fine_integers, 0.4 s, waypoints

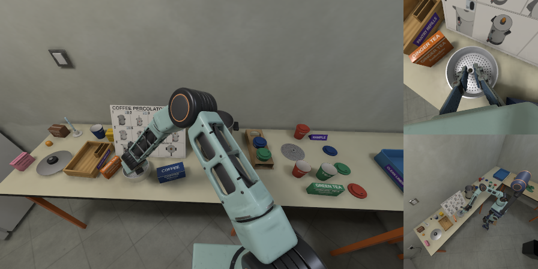R 466 508 48, 41 36 -84, 66 -75 0, 17. Base. Camera 1 138 772, 71 3 -71, 4 -100 0
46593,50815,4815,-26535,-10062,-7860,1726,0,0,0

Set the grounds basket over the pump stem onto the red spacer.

48308,42466,18174,-28529,-5594,-8515,0,-1,11,1
